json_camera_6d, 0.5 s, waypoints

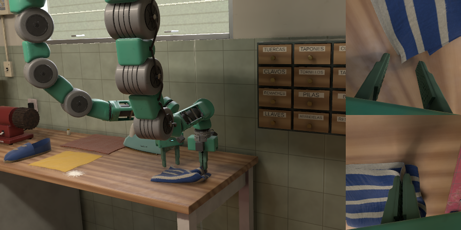R 123 221 1665, 5 98 21, 92 3 -39, 3. L -8 211 1767, 6 98 20, -93 13 -36, 49. Base. Camera 579, -5 -98 -20
{"right": {"position": [0.123, 0.221, 1.665], "rotation": [0.383, -0.211, 0.899, 0.922, 0.031, -0.386], "gripper": 0.003}, "left": {"position": [-0.008, 0.211, 1.767], "rotation": [0.374, 0.164, -0.913, -0.926, 0.126, -0.357], "gripper": 0.049}, "base": [0.000, 0.000, 0.000]}

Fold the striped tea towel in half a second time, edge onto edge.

{"right": {"position": [0.124, 0.221, 1.664], "rotation": [0.383, -0.210, 0.899, 0.922, 0.031, -0.386], "gripper": 0.000}, "left": {"position": [-0.005, 0.225, 1.769], "rotation": [0.376, 0.166, -0.911, -0.925, 0.128, -0.359], "gripper": 0.048}, "base": [0.000, 0.000, 0.000]}
